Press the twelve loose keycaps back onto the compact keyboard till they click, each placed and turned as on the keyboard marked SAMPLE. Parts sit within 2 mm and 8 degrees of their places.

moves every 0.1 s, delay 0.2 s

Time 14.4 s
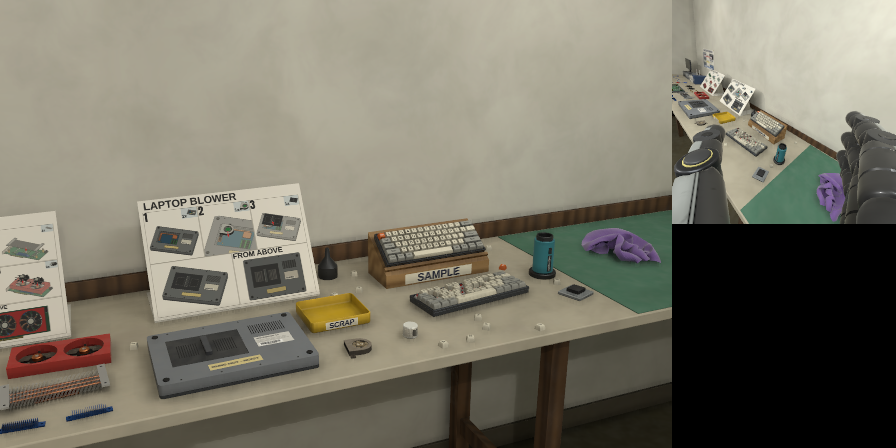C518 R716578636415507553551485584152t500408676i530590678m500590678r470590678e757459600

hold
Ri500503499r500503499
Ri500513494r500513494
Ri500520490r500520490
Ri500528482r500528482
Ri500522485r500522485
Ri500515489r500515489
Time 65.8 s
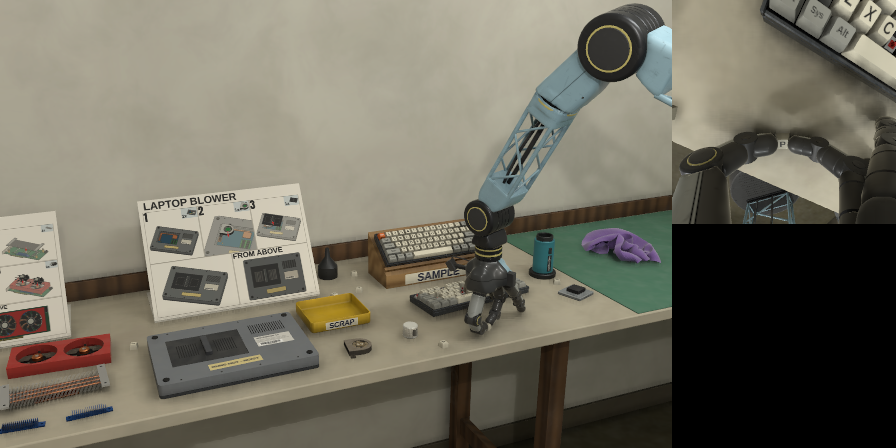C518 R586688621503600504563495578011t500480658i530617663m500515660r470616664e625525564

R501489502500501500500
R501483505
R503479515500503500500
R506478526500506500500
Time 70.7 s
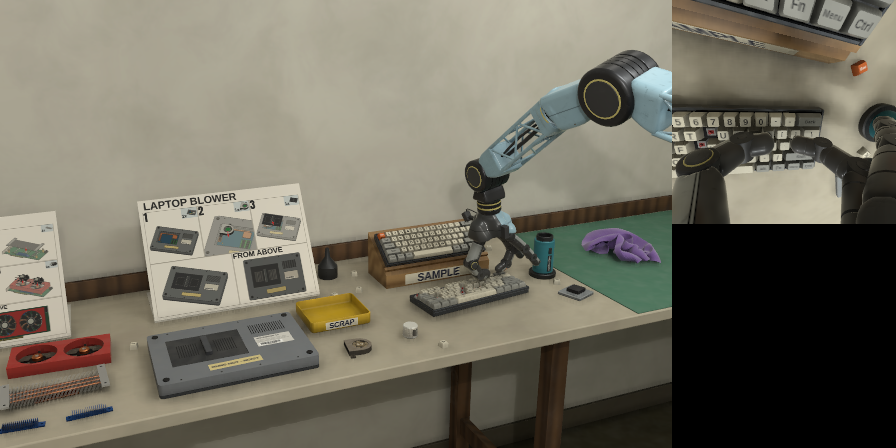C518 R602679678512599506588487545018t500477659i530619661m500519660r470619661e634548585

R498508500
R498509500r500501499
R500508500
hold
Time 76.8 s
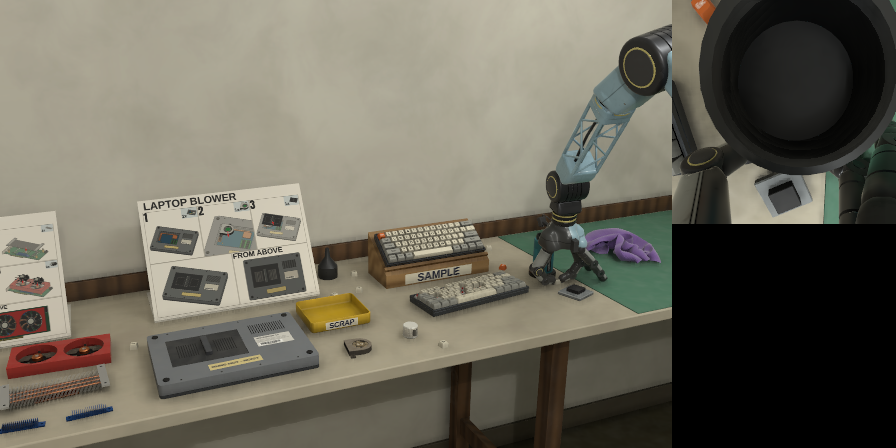C518 R645688684502599513596495526011t500481658i530615665m500515660r470616664e657536596

R498485491500498500500
R493485480499495500500
R489486469498491500500
R484487460497488500500
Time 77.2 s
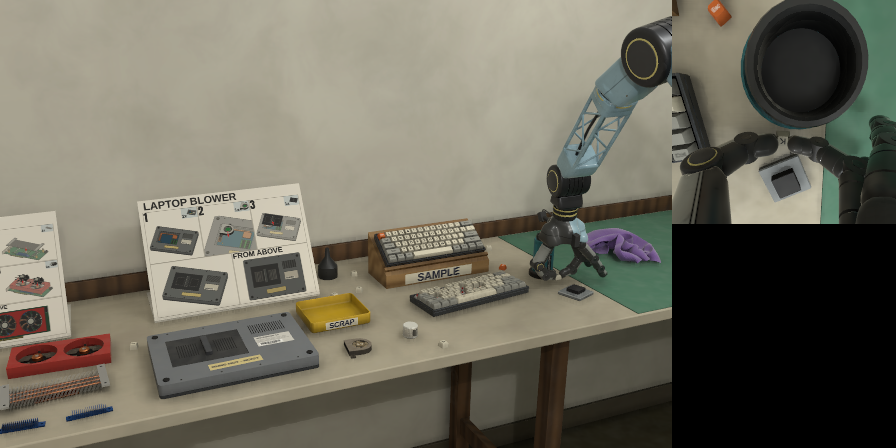C518 R644683682501599513596495529010t500481658i530613666m500514660r470614665e657532594

R480486456497486500500
R475487459497484499500
R471489465496483499500
R468491475496484499500
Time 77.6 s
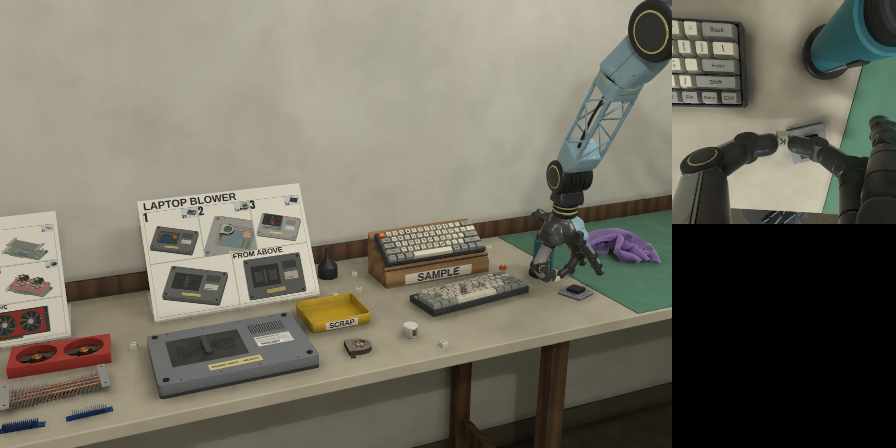C518 R637677665499599510589496546010t500481658i530613666m500514660r470614665e656520587

R465493485496484499500
R460496498496484499500e493509502
R457500507496484499500
R457503515497484499500
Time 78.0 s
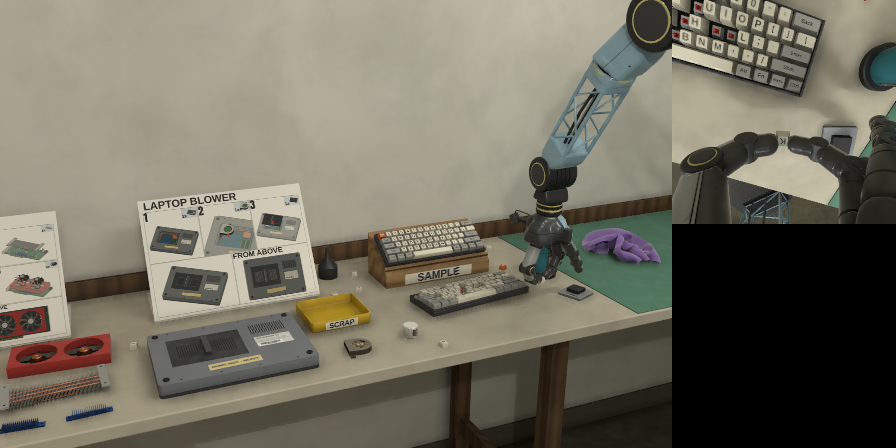C518 R623674655499600505575497566010t500481658i530613666m500514660r470614665e653515582

R458504517498486499500
R466504517498489499500
R475504514499492500500
R485502510499495501500
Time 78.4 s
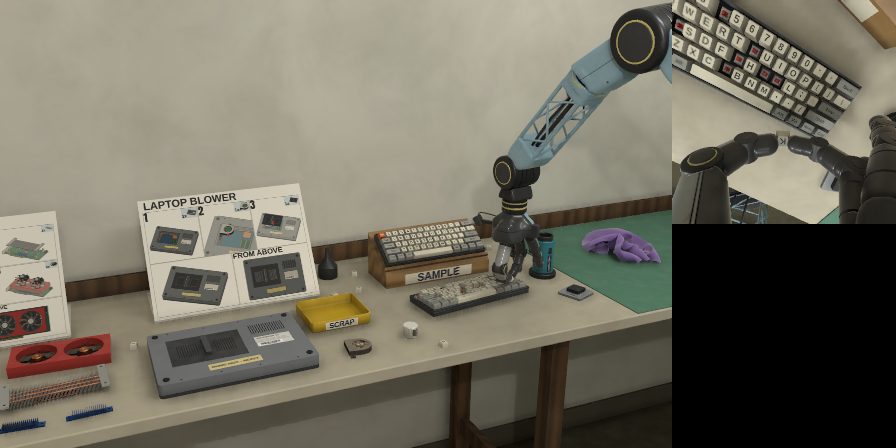C518 R605675661500600501559499581010t500481658i530613666m500514660r470614666e648525585

R491500505500495501500
R496501502500486500500
R499501501500474500500
R501500500500462500500
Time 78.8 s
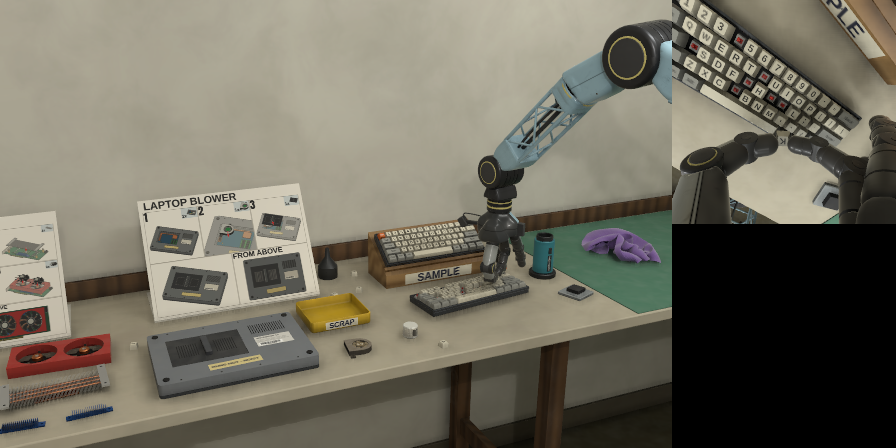C518 R599676664500600500550500587010t500481658i530613666m500514660r470614666e645532587

R501499500500454500500
R500500500500451500500
R500501500500451500500
R500500499500451499500e520503512
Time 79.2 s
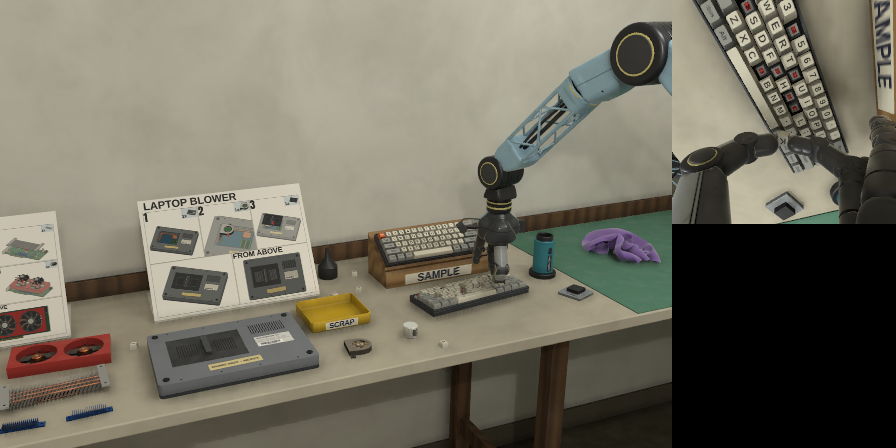C518 R599676664500600500493500600010t500481658i530613666m500514660r470614666e650533591

R500500499500451499500
R500500500499452500500
R500500500499452500500
R501500500500453499500
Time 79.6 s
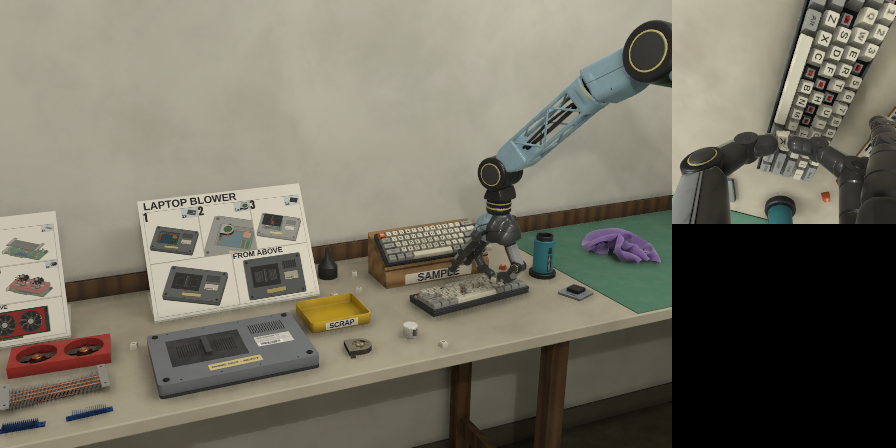C518 R599676664500600500428500570010t500481658i530613666m500514660r470614666e658534595

R501501499500453499500
R500501499499456500500
R500501500499462500500
R499500501500471500500
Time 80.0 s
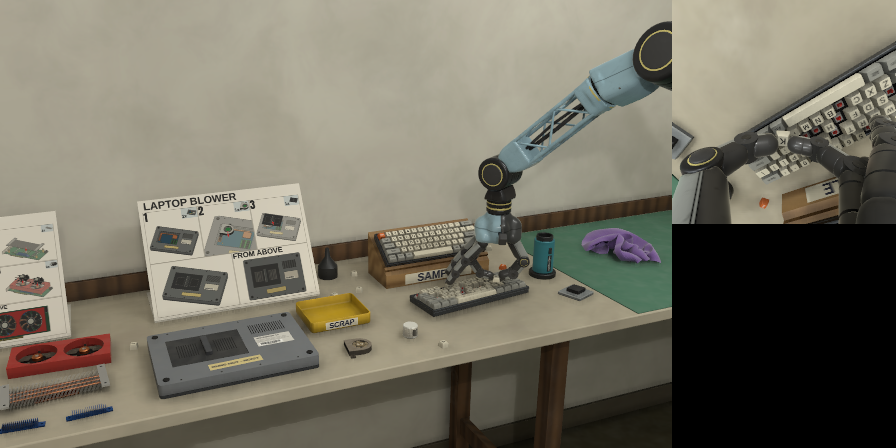C518 R599676664500600500400500506010t500481658i530613666m500514660r470614666e665536600

R497499500499484500500
R495499502498493500500
R491500506497494501500
R487501507495491501500
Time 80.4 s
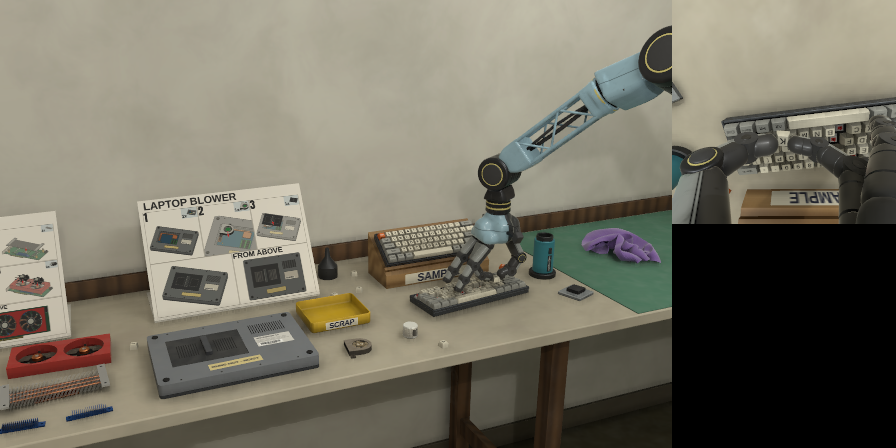C518 R598675664500600499404499471010t500481658i530613666m500514660r470614666e669538602

R486502508494490501500
R487504506495492501500
R491504504497495501500
R495502502499497501500
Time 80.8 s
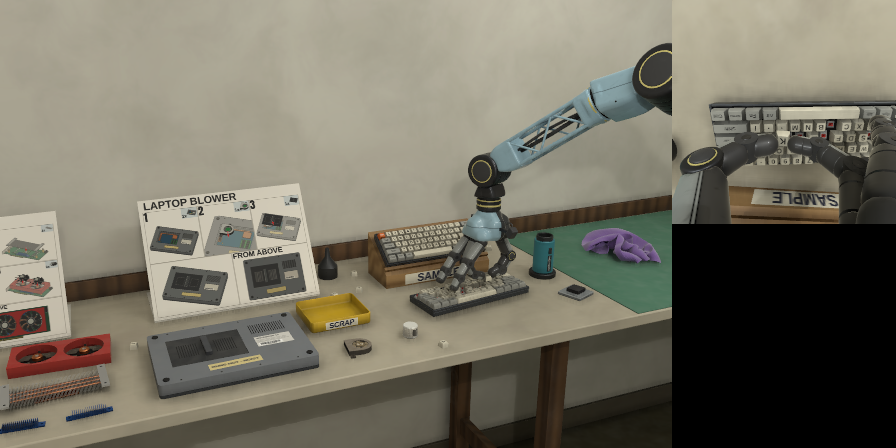C518 R593676667499600492409496459010t500481658i530613666m500514660r470614666e668547605

R498500501
hold
R500500500500500500500
hold
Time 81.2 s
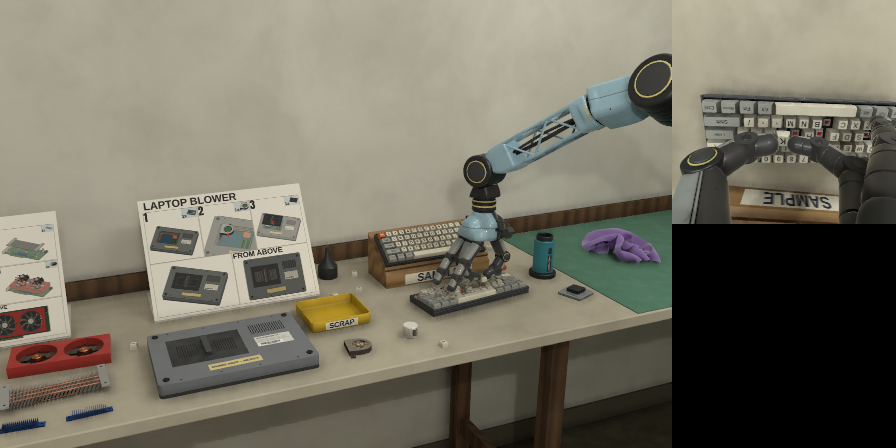C518 R591677668498599490411494455010t500481658i530613666m500514660r470614666e666552606

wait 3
R500502500
R499504500
R499507500
R499507500
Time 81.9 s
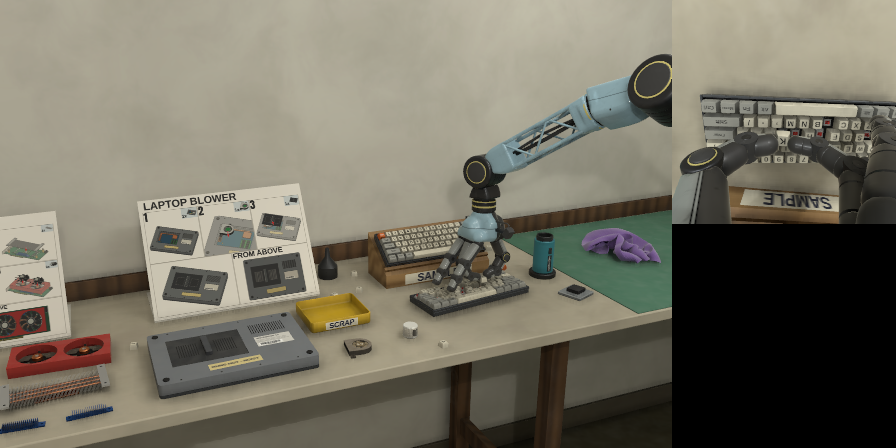C518 R591677668498599490411494455010t500481658i530613666m500514660r470614666e666552606

R499506499
R499504499m500498499
Rt500501500m500499500
Rt500499500m500501500
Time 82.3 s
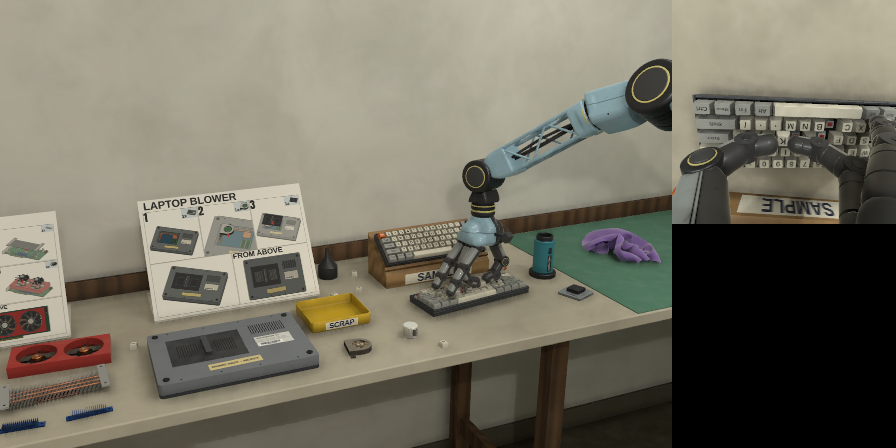C518 R591680668498599490411494455010t500481658i530613666m500514660r470614666e666554606

hold
Rt500498500m500501500
Rt500498500m500501499
Rt500496501m500503500
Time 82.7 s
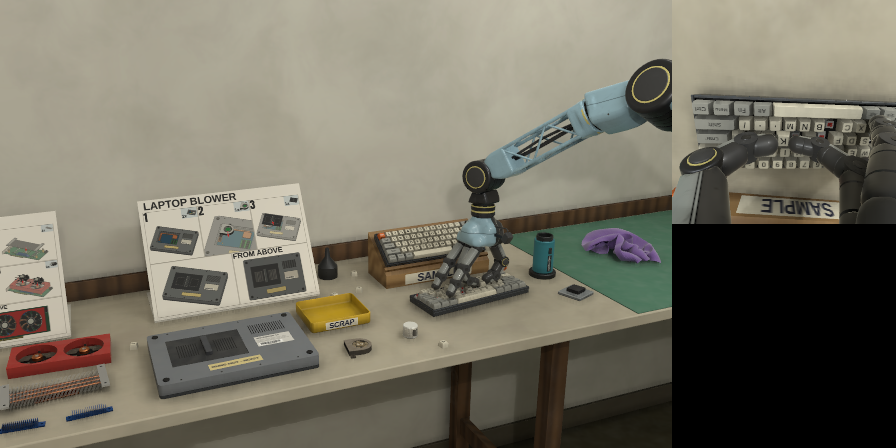C518 R591680668498599490411494455011t500481658i530613666m500516661r470614665e666555606

Rt500496501
Rt500496501m500502500
Rt500496501
hold
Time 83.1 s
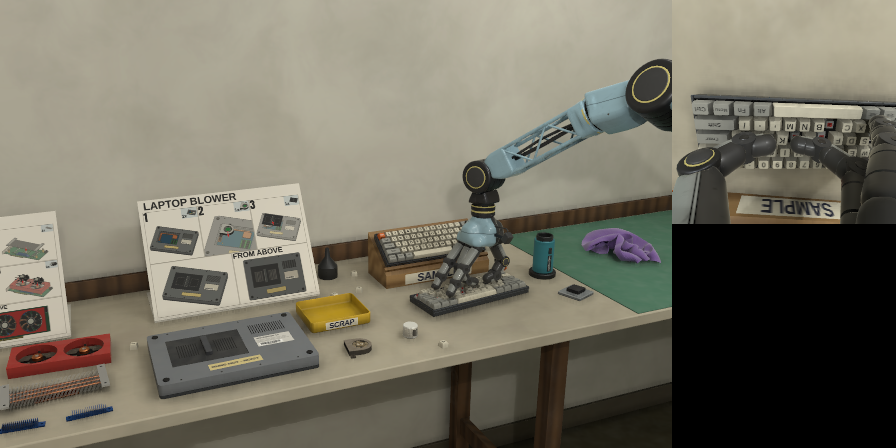C518 R591680668498599490411494455017t500478657i530613666m500518660r470614665e666554606

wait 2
R500497498499499501500
R499494495498499503500
R495493494498500504500t500501500i500503498m500501500r500502498
R490494494498501504500t500503500i500507495r500506495
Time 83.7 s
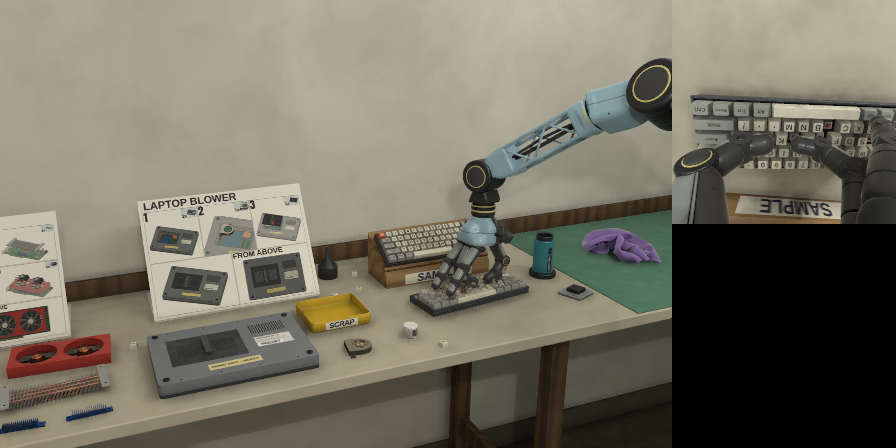C518 R590679667497599489411492455019t500475658i530613666m500518660r470614666e666554606

R488498494499500503500i500508493r500508493
R492501496499500502500i500507494r500508494
R497503498i500504496r500505496
R500506500t500501500
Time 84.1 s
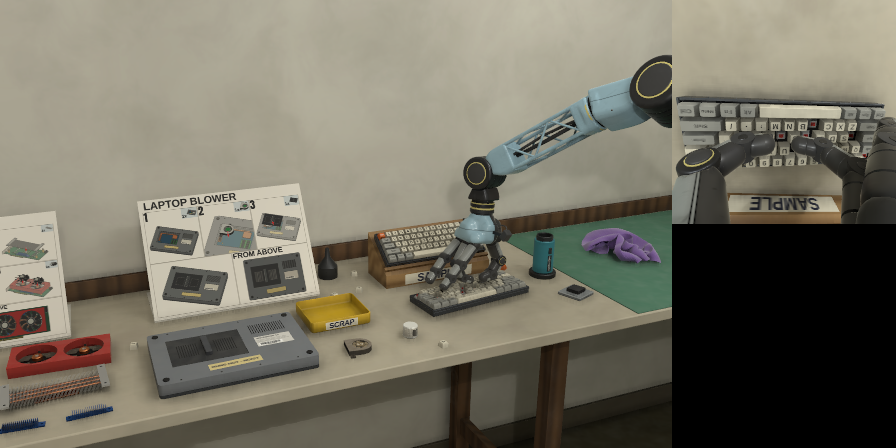C518 R587678665492599487412487455018t500477658i530620661m500519660r470620661e668553606

R501509501r500501499
R501510501e503509503
R500508500
hold
